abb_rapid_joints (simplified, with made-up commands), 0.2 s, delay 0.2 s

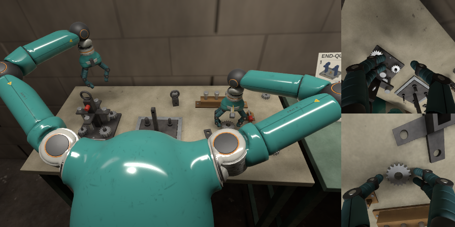R joints 124 100 -96 132 101 -77 -28, 389 -296 878, 0 1 -100, 11 99 2, 65, tips 0 -42 145, 12 41 147, -12 41 147. L joints 139 81 -97 93 -67 94 -16, 523 293 1015, 0 0 -100, 57 -82 0, 53, tips 0 36 146, 12 -34 147, -12 -34 147. Torso joints 378. Base. Camera -260 -136 1571, 71 10 -70, 7 -100 -7
T_ROB_R: MoveAbsJ [123.7,99.8,-96.0,131.8,100.7,-76.9,-28.1], v10, fine, tool0;
T_ROB_R: g_MoveTo 65.2;
T_ROB_R: Set_thumb [0.0,-41.6,145.3];
T_ROB_R: Set_index [11.5,40.8,146.7];
T_ROB_R: Set_middle [-11.5,40.6,146.6];
T_ROB_L: MoveAbsJ [139.4,81.4,-97.0,93.4,-66.7,93.9,-15.7], v10, fine, tool0;
T_ROB_L: g_MoveTo 53.3;
T_ROB_L: Set_thumb [0.0,36.0,145.6];
T_ROB_L: Set_index [11.5,-34.4,146.7];
T_ROB_L: Set_middle [-11.5,-34.4,146.7];
Set_torso [378.5];
Set_base [0.0,0.0,0.0];

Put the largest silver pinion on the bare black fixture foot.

T_ROB_R: MoveAbsJ [122.5,99.6,-96.4,132.0,99.5,-75.7,-27.8], v30, fine, tool0;
T_ROB_R: g_MoveTo 65.7;
T_ROB_R: Set_thumb [0.0,-41.8,145.3];
T_ROB_R: Set_index [11.5,41.2,146.7];
T_ROB_R: Set_middle [-11.5,41.5,146.5];
T_ROB_L: g_MoveTo 53.7;
T_ROB_L: Set_thumb [0.0,35.8,145.9];
T_ROB_L: Set_index [11.5,-34.8,146.7];
T_ROB_L: Set_middle [-11.5,-34.8,146.7];
